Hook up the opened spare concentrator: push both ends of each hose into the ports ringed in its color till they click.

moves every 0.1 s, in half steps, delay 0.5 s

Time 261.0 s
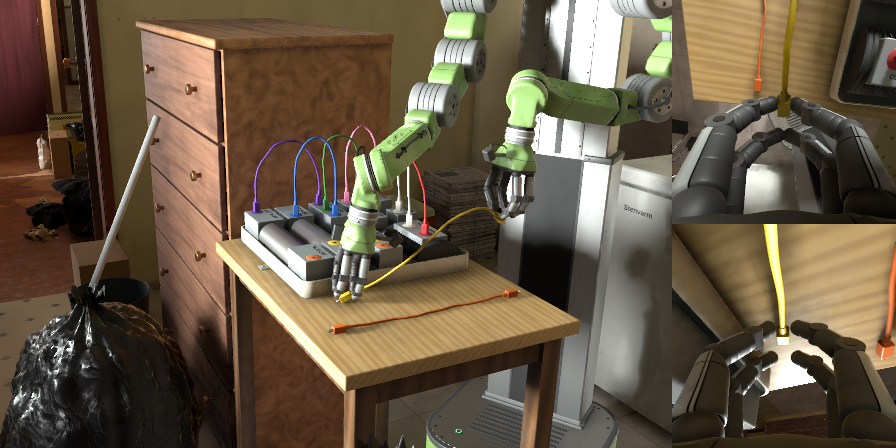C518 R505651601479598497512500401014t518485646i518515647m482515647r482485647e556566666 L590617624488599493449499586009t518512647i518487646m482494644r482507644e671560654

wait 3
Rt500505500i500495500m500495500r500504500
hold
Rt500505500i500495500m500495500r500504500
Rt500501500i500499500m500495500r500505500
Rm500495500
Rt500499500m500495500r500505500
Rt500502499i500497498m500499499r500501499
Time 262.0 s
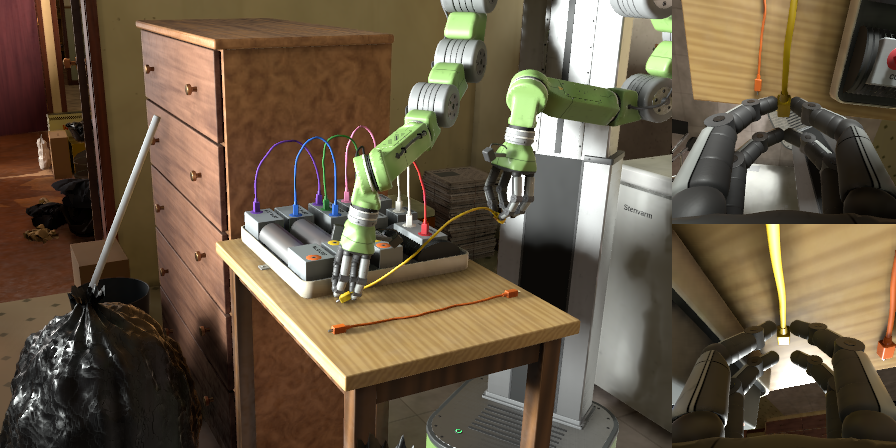C518 R505651601479598497512500401010t518487647i518513647m482513647r482487646e556566666 L590617624488599493449499586009t518512647i518487646m482494644r482507644e671560654

Rt500507497i500489496m500492496r500508496
Rt500510496i500486494m500488494r500511494 Lt500492497i500511496m500503499r500497499
Rm500489495
R501486506501498498500 L501508506500502497500
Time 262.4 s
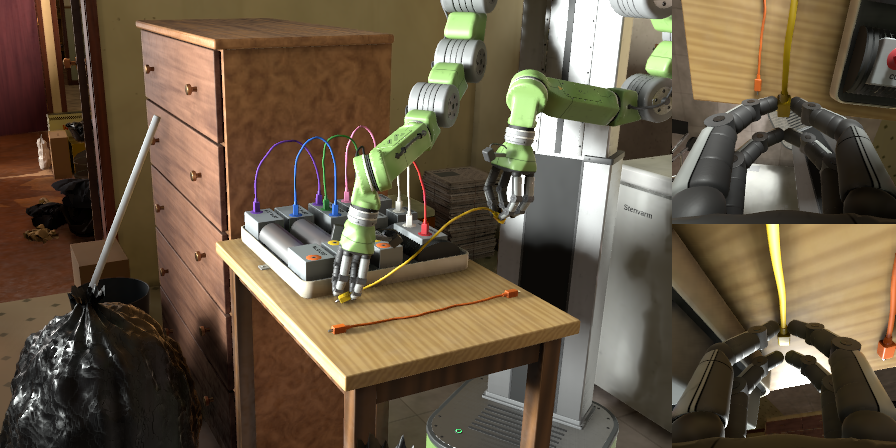C518 R505651601479598497512500401008t518488647i518512647m482508647r482492647e556566666 L590617624488599493449499586009t518512647i518487646m482494644r482507644e671560654

R499466512501496496500 L498526509502506494500e485518493
R495440516502494491500 L495548516506512489500e475528490
R493418522503492487500t500509496i500487494m500489495r500511495 L491566521508516483500e461530487
R489402524504490485500t500511495i500484493m500486493r500514494 L490576525508518481500m500504498r500496498
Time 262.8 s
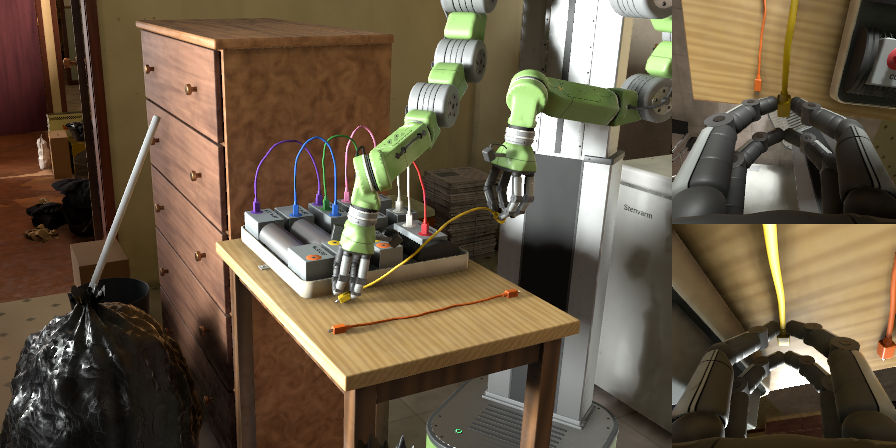C518 R505651601479598497512500401004t518490646i518509646m482506646r482494645e555566666 L590617624488599493449499586009t518512647i518487647m482494644r482507644e671560654

R489398527502488484500t500513494i500481491m500484492r500516492 L489580527509518479500t500490496i500514494m500506497r500494497
R489400527502488484500t500515493i500479490m500482490r500519490 L490582525508518481500t500489495i500516493m500508496r500492496
R490400525505490484500t500516492i500477488m500479488r500521488 L489584524508518481500t500487494i500518492m500510495r500490495
R493414522506490487500t500518491i500475486m500477486r500523487 L491578521507516485500t500486493i500520491m500512494r500488494
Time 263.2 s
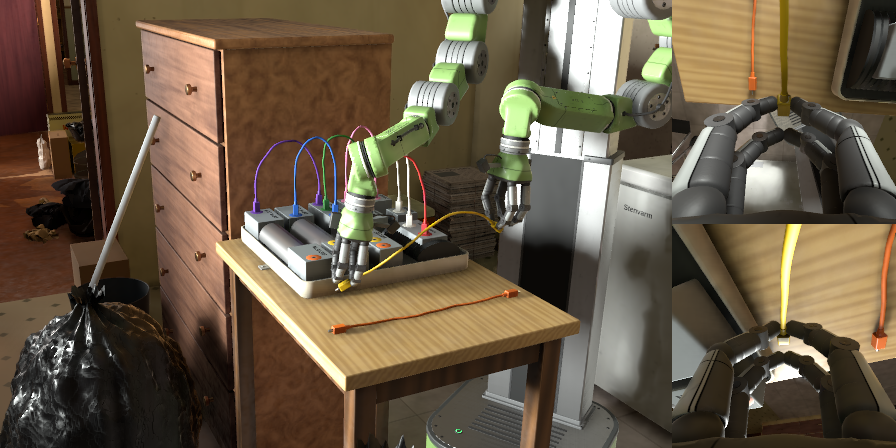C518 R505643603483599497515500401003t518490646i518509646m482505646r482494645e556566669 L589624626493600497454500589009t518512647i518487647m482494644r482507644e668563653

R496438515505494491500 L493562515505512491500t500484492i500523489m500515492r500486493
R500468510502496494500m500477487 L498540509502506494500i500524488r500485492
Rt500514493i500478489m500481490r500519490 L502518504t500484492m500515492
Rt500509496i500486494m500488495r500512495 Lt500486494i500521490m500512494r500488494
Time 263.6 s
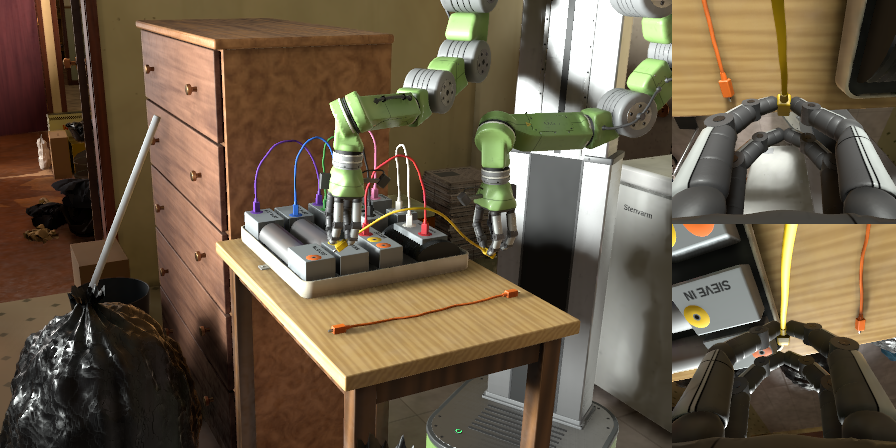C518 R502623609494600498523499403002t518491646i518509646m482505645r482495645e553559672 L587641632508600502466501594009t518512646i518487646m482494644r482506644e658567650

R502498501t500507497i500488495m500491496r500509496 Lt500491497i500514495m500505498r500495498
Lt500493497i500511496m500503499r500497499
hold
Rm500490495 Lr500497499
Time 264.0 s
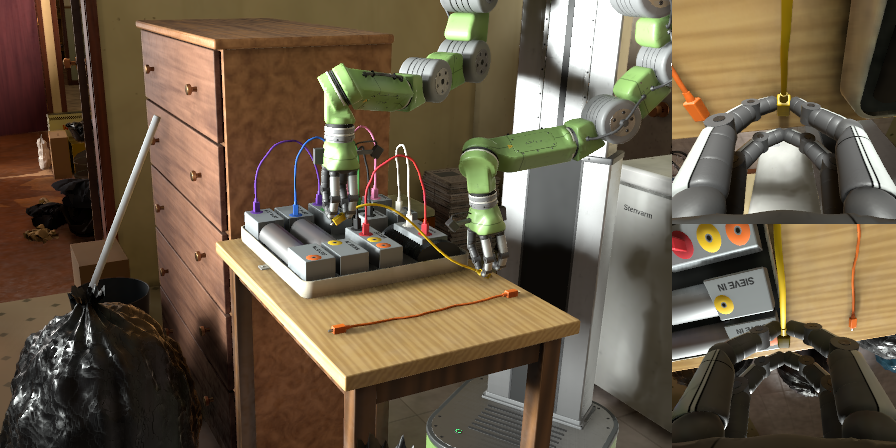C518 R501612611500600499527500404002t519491646i518509646m482505645r482495645e551553671 L586652634516599505473500596008t518511646i518487646m482495643r482506643e649571648

L500500500t500496498i500506498m500502499r500498499
Lt500499500i500501500m500501500r500499500
Lt500501500i500499500m500499500r500501500
L499498502t500501500i500498500m500498500r500502500
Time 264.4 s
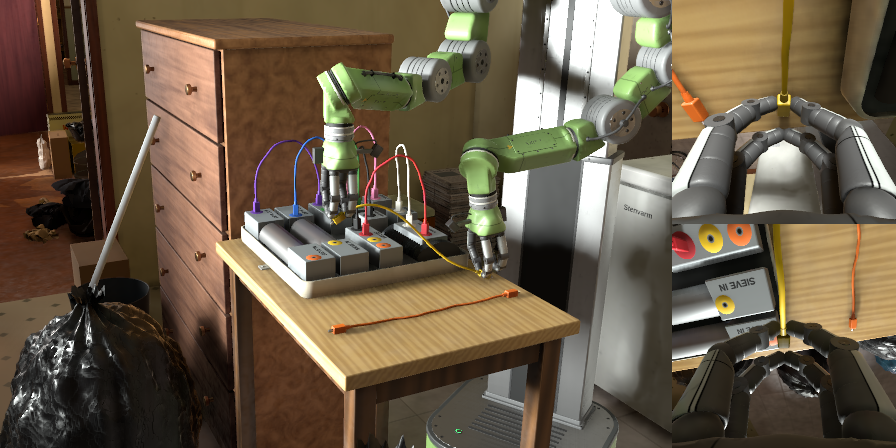C518 R501612611500600500527500404003t519490646i518509646m482506646r482494646e550553671 L586652634516599505473500596009t518512647i518487647m482494644r482506644e649571648

Lt500502500i500498500m500498500r500502500
L498498499t500503500i500497500m500497500r500503500
L496496499m500497500
L490494497i500499500m500495501r500504501
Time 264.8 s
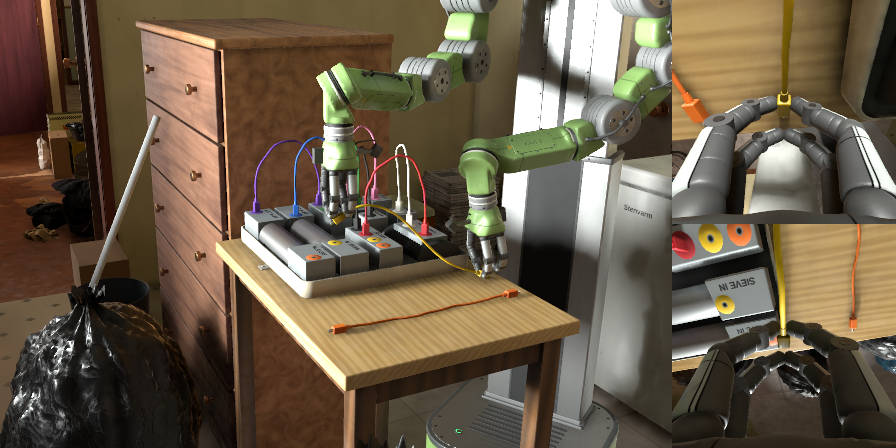C518 R501612611500600500527500404003t519490646i518509646m482506646r482494646e550553671 L586652634516599505473500596011t518513647i518486647m482493644r482507644e649571648

L487494497m500494502r500505502
Lm500494502r500505502
Lr500504501
Lr500503501
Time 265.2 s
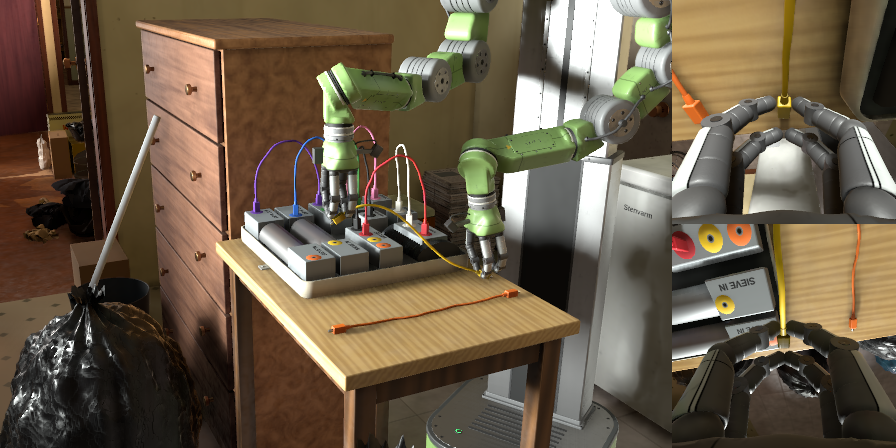C518 R501612611500600500527500404003t519490646i518509646m482506646r482494646e550553671 L585652634516599505473500596016t518516647i518483647m482491644r482510644e648571648

hold
L506498502t500494500i500506500m500504501r500496501
L512500504m500504500r500495500
L512500504t500494500i500506500m500505500r500495500
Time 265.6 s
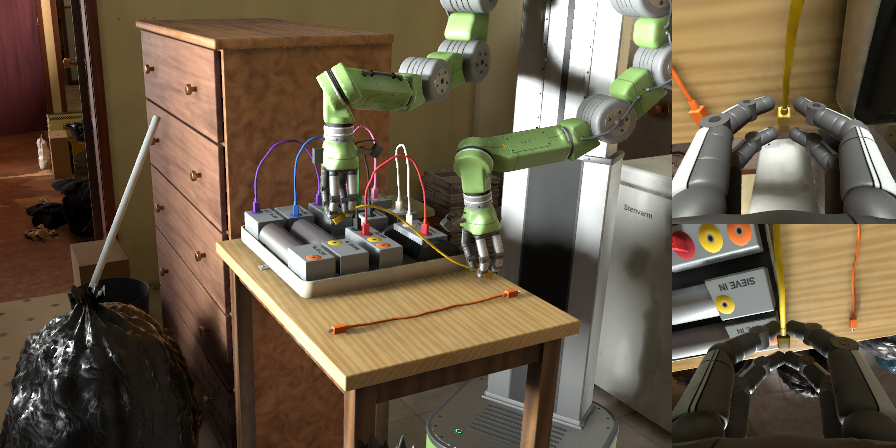C518 R501612611500600500527500404003t519490646i518509646m482506646r482494646e550553671 L583651633516599505473500596018t518517647i518483647m482485646r482515646e646570647

Lt500494500i500506500m500506500r500494500
Lt500494500i500506500m500505500r500495500
Lt500499499i500502499m500505500r500494500
Lt500498498i500504498r500497499
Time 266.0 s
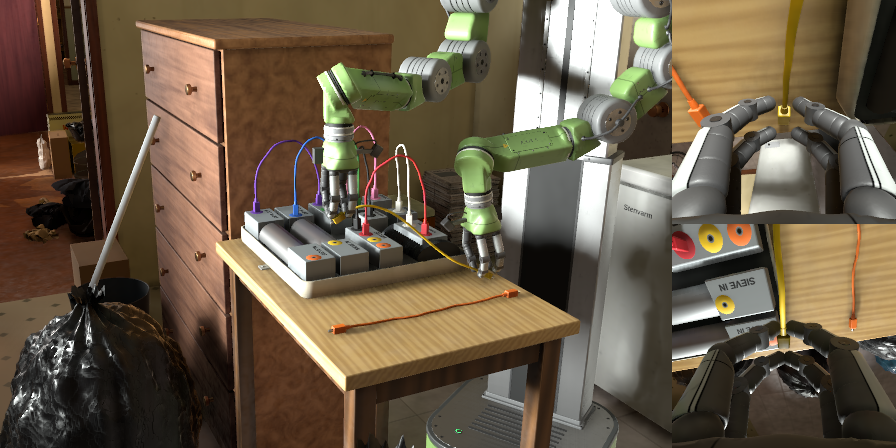C518 R501612611500600500527500404003t519490646i518509646m482506646r482494646e550553671 L584651634516599505473500596013t518514647i518485647m482485647r482515647e647570647

Lt500490495i500515493m500510495r500490495
Lt500483493i500524489m500519490r500481490
Lt500478490i500530484m500525485r500475486
hold
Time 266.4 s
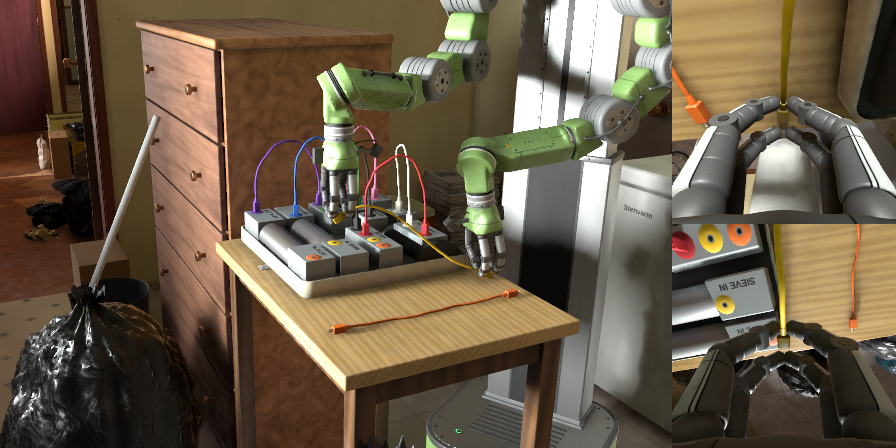C518 R501612611500600500527500404003t519490646i518509646m482506646r482494646e550553671 L585652634516599505473500596005t518509648i518488648m482491647r482509647e648570647

Lr500477487
L502490501498500506500
L498476499495500519500
R497498500501502498500 L490458497492502532500
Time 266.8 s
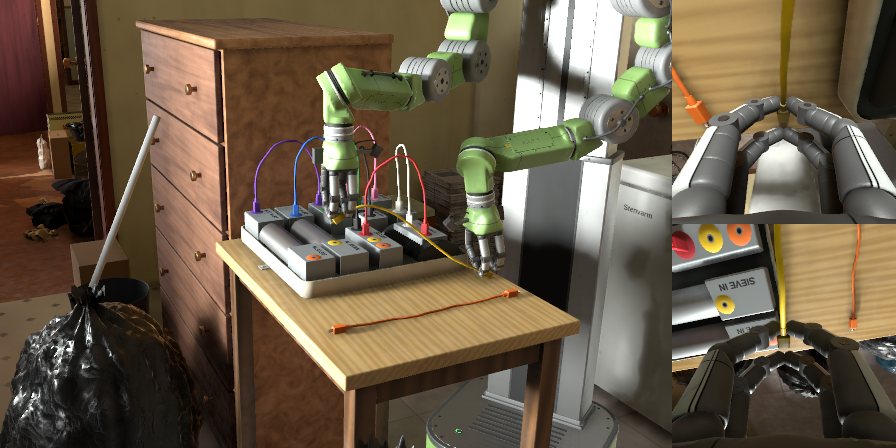C518 R501612611500600500527500404003t519490646i518509646m482506646r482494646e550553671 L585652634516599505473500596002t518508647i518490647m482494646r482505646e648570647

R490498500501504496500 L477444490489506543500
R472500501503510490500 L454438484488512547500
R452504500505516481500 L429442474489518543500
R442500503505520474500t500509496i500487494m500489495r500511495 L410444475493524538500
R447496506504522470500t500511495i500484493m500486493r500514493e416450467 L405438479496526535500e485502496
